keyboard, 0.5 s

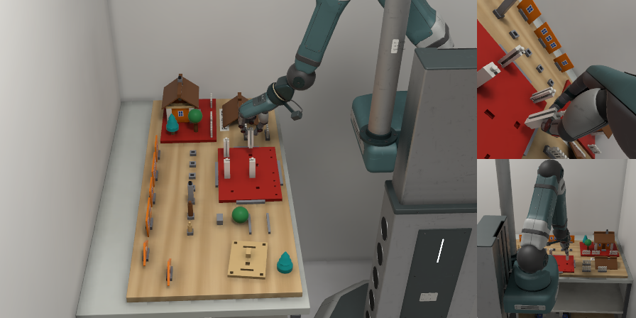R 29 1006 1499, -8 97 24, -100 -8 -3, 4, tips 15 33 124, 16 60 125, 6 44 69. Base. Camera 1118, 0 59 81, 100 1 0

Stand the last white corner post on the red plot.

> f16 w1 e1 x4 thumb 1 0 0
